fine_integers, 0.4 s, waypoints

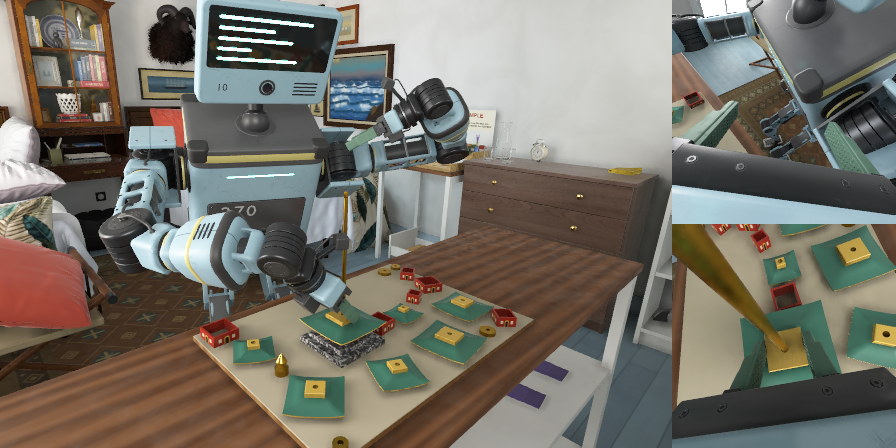R 551 72 82, -24 62 -75, 93 36 0, 46. L 269 212 371, -44 -75 -50, -87 50 1, 110. Base. Camera 1223 -213 477, -89 35 -29, 37 93 2
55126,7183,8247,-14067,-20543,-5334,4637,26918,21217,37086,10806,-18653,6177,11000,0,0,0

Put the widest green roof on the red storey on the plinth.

55133,7172,8151,-14012,-20620,-5307,5732,26895,21161,37107,10776,-18531,6252,11000,-6,-10,0
